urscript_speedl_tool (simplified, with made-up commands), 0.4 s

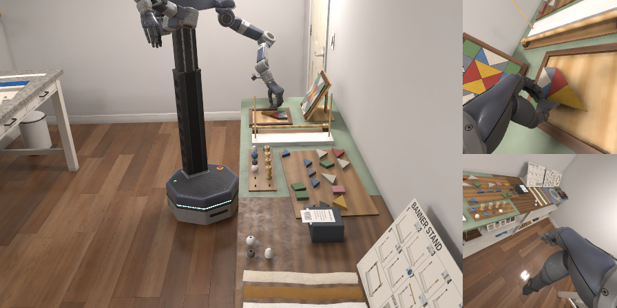R -375 472 2102, 2 100 -3, 39 -3 -92, 96, tips 15 -12 123, 21 106 124, 4 106 125, -13 107 122, -28 104 102. L 219 946 2462, 0 100 0, -69 0 72, 23, tips 15 -27 124, 23 -65 125, 6 -65 125, -10 -43 56, -22 -42 51. Base. Camera 1009, -2 46 89, 100 4 0

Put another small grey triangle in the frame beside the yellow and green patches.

right: speedl(in_tool([0.000, 0.000, 0.000, 0.00, 0.00, 0.00]), a=5)
right: rq_move(0)
right: set_thumb([0.000, 0.000, 0.000])
right: set_index([0.000, 0.000, 0.000])
right: set_middle([0.000, 0.000, 0.000])
right: set_ring([0.000, 0.000, 0.000])
right: set_little([0.000, 0.000, 0.000])
left: speedl(in_tool([0.001, -0.001, 0.037, 0.00, 0.00, 0.02]), a=5)
left: rq_move(232)
left: set_thumb([0.000, 0.000, 0.000])
left: set_index([0.000, 0.000, 0.000])
left: set_middle([0.000, 0.000, 0.000])
left: set_ring([0.000, 0.000, 0.000])
left: set_little([0.000, 0.000, 0.000])
set_base([0.000, 0.000, 0.000])
